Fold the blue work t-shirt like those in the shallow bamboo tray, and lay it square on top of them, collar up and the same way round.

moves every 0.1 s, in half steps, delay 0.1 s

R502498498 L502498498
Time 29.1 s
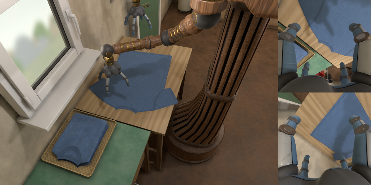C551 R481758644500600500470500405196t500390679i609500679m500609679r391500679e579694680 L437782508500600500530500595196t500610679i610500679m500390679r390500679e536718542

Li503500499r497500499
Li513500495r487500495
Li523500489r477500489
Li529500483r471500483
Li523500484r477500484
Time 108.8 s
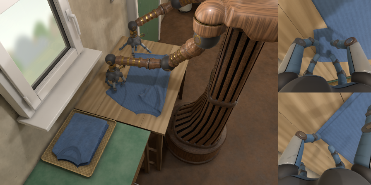C551 R470827641500600500479500402045t500467679i646500657m500532679r356500659e566724668 L433829541500600500600500498060t500540679i540500679m500460679r460500679e536756521

R502500498 L502502498e493494509
R502504498 L499504496
R502510498 L499506496
R501514496 L497510494
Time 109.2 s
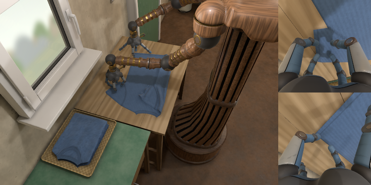C551 R470828641500600500479500402045t500467679i646500657m500532679r356500659e566724668 L433830541500600501600500498060t500540679i540500679m500460679r460500679e536756522

R503518495 L497514494
R503518495 L497514494
R502516498 L497512494
R502514498 L497510494
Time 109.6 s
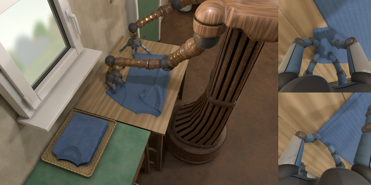C551 R470832641500600500479500402045t500467679i646500657m500532679r356500659e565726667 L432833541500600500600500498060t500540679i540500679m500460679r460500679e535756522

R501512496 L497508496
R501508496 L499506496
hold
Rm500501501
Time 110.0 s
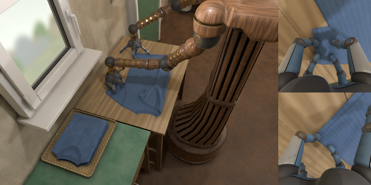C551 R470835641500600500479500402044t500468678i646500657m500531678r356500659e565727665 L431835540500600500600500498060t500540679i540500679m500461679r461500679e534756521

Lm500499500
Rt500500501
Rm500502501 Lr499499500
Rt500502501m500499501r498500498 Lt500497500i497500500m500502500r502499500
R501502496t500505500m500496501 Lt500495500i495500500m500505500r505499500
R501502494t500506500 L503502495t500495500
Rt500506500m500495500 Lt500495500i495500500m500505500r505500500
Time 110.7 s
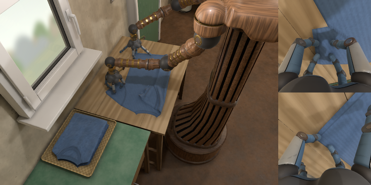C551 R470835641500600500479500402041t500470679i646500657m500530679r356500660e565727665 L431835540500600500600500498056t500537679i538500679m500462679r462500679e534756521

R501502496t500505500m500495500 L505502495t500495500i495500500m500505500r505500500
R501502494t500505500m500495500 Lt500495500i495500500m500505500
Rt500505500m500495500 Lt500495500i495500500m500505500r505500500
R501502494t500505500m500496500 L503502495t500495500i495500500m500505500r505500500
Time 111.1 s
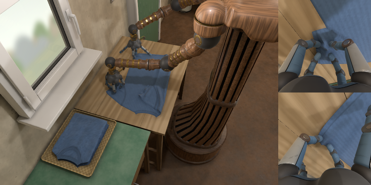C551 R470835640500600500479500402027t500477679i646500657m500524679r357500660e565727665 L431835540500600500600500498044t500532679i532500679m500468679r468500679e534756521

R501502494t500505500m500496500 L505502495t500494500i495500500m500505500
R501502494t500505500m500496500 L505502495t500494500i495500500m500505500r505500500
Rt500505500m500496500 Lt500494500i495500500m500505500r505500500
R501502496t500505500m500496500 L503502493t500494499i495500500m500505500
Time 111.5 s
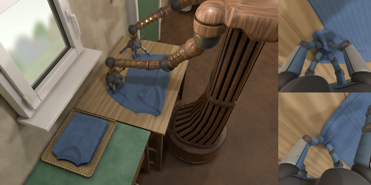C551 R470835639500600500479500402015t500484679i646500657m500519678r357500660e565728665 L432835539500600500600500498033t500526679i526500679m500474679r473500679e535757521

R501502494t500505500m500496500 L503502493t500494499i495500500m500505500r505500500
R501502494t500504500m500496500 L503502493t500494500i495500500m500505500r505500500
Rt500504500m500496500 L503502495t500495500i495500500m499505500r505501500
R501502496t500505500m500496500 L505502495t500495500i494500500m499505500r505501500
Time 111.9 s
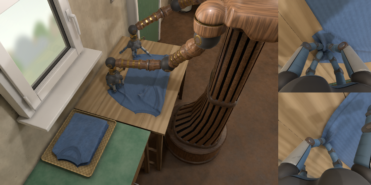C551 R470835638500600500479500402005t500490679i646500657m500514678r357500660e564728665 L432835539500600500600500498021t500519679i521500679m501479679r478499679e535757520

R501502494t500505500m500495500 Lt500494500i494500500m500505500r505501500
Rt500507496i499500501m500490495r498500498 L503502495t500494500i494500500m500505500r505500500
R501504494t500520487i494500505m501472482r501500501 L503502493t500493499i493500499m500506499r506500499
R501504494t500531477i493500506m501458467r505500504 L503504493t500498498i492501498m500506499r507500499
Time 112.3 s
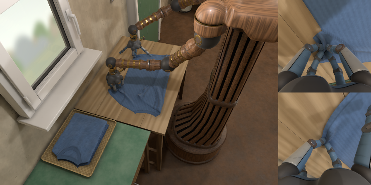C551 R470834638500600500479500402002t500491680i646500657m499513680r357500660e564728665 L433834538500600500600500498011t500514680i516499680m500484680r482500680e536757520

R501504494t500534475i492500506m501456463r508500506 Lt500499498i496501498m500507499r507501499
R501502494i492500506r509500507 L505504495m500502499r507501499
R501502492i492500506r508500506 Lt500491496i487500493m500511494r511500494
Ri492500505r508500505e489496496 L505506495t500479488i470500481m500527481r527500481
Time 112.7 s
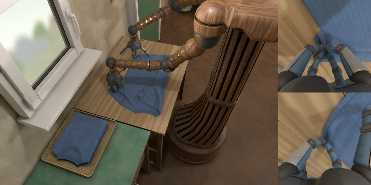C551 R470835637500600500479500402000t500492679i637500665m499512679r364500666e564728664 L433834538500600500600500498009t500514680i515500680m500486681r486500681e536758520

R501502494i492500505 L505504493t500469479i457500466m500541467r540500466
Ri492500505r504500503 L505504493t500467476i454501461m500544462r543501462
Ri492500505r506500504 Li455501462r542501463
Ri491500505r506500503 L505504495
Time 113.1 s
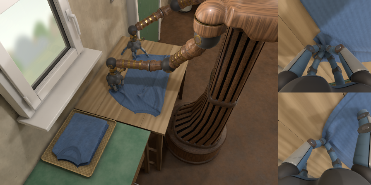C551 R470835636500600500479500402000t500492679i628500671m499512679r372500671e563727664 L433834537500600500600500498005t500512679i513499680m500487679r487499679e537758519

Ri492500504r499500499 L505504493
hold
Ri495500502
Ri497500501 L503504495
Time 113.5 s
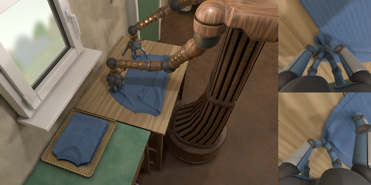C551 R470835636500600500479500402000t500492679i618500676m499512679r378500675e563727664 L434834537500600501600500498005t500511679i513499680m500487679r487499679e537758519

hold
hold
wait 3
R505492495 L511490492500498502500
R511484494 L517480491500496502500
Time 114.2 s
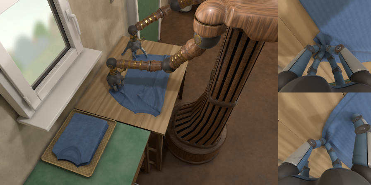C551 R470834636500600500479500402000t500492679i615500677m499512679r376500674e563727664 L434834537500600501600500498005t500511679i513499680m500487679r487499679e537758519

R514482496 L519476493501494504500
R516486498 L521480495501494504500
R516490496 L523482492503494504500
R516490496 L523482492503492506500
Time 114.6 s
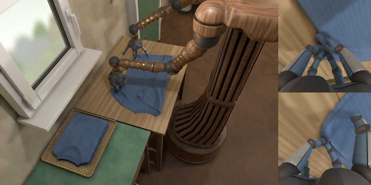C551 R472832636500600500479500402000t500492679i615500677m499512679r376500674e566727666 L438830536497600501600503503005t500511679i513499680m500487679r487499679e543761517

R516490496 L523482491503492506500
R518490495 L525480492503492506500
R519490495 L527478492503492506500e527512490
R522488497 L529478492503492506500m500543463
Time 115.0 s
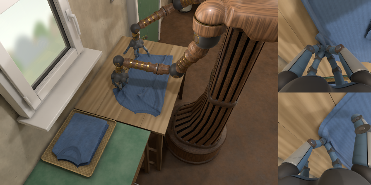C551 R476830635500600500479500402000t500492679i615500677m499512679r376500674e569726668 L443826535492600503599508509005t500511679i513499680m500487679r487499679e550765513

R521488495 L529478492503490506500
R519488495 L529478490503490506500
R519486495 L531476491505490505500
R521486495 L531476489505490505500
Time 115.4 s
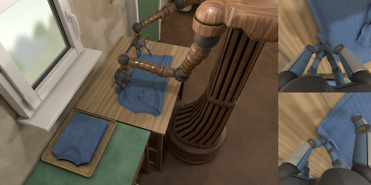C551 R480827635500600500479500402000t500492679i615500677m499512679r376500674e573726670 L449820533486599504598513516005t500511679i513499680m500487679r487499679e558769507

R523488494 L533476489503490506500
R524488496 L533476489505488505500
R521488495 L533478491505488507500
R521488495 L531482491505490507500
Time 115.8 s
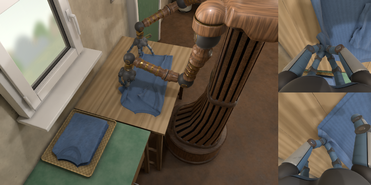C551 R485825634500600500479500402000t500492679i615500677m499512679r376500674e577726672 L456815532481598506595517525005t500511679i513499679m500487679r487499679e564773496

R519492495e507494507 L531486489505490505500
R518496495 L529490490507490505500
R518498495 L527496492507490507500
R516500496 L525500492507488507500
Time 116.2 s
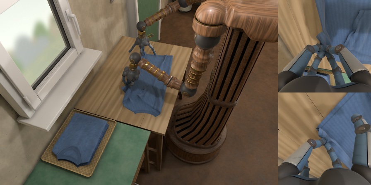C551 R489824633500600500479500402000t500492679i615500677m499512679r376500674e580725674 L462812530475596508592522533005t500511679i513499679m500487679r487499679e566776479

R514502496 L523504492507488507500e482496408
R514504496 L523510492507490505500e481492412
R512506496 L523514492507490505500
R510508497 L521516493507490505500
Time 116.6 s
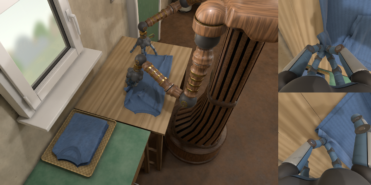C551 R492825633500600500479500402000t500492679i615500677m499512679r376500674e583726674 L466814529469595509587525542005t500511679i513499679m500487679r487499679e562776456

R510508497 L519518493507492505500
R512508498 L519518493507492507500
R510508499 L519516493507490507500
R510506497 L519516493507490505500
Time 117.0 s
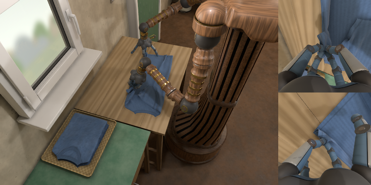C551 R494827633500600500479500402000t500492679i615500677m499512679r376500674e584727674 L470817528463592511583527549005t500511679i512499679m499487679r487500679e562773444

R510506497 L518514495507492505500
R510508497 L518514495507492505500
R510508497 L518514495507492505500
R508506497 L515514494507492505500
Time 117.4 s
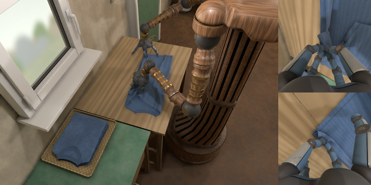C551 R495829632500600500479500402000t500492679i615500677m499512679r376500674e586728674 L474821528459590513578528556005t500511679i512499679m499487679r487500679e564771436

R508504497 L514512496507494505500e502492475
R508504497 L514510496507494503500e501492478
R506506497 L516510496505494503500
R506506497 L513510494505494503500
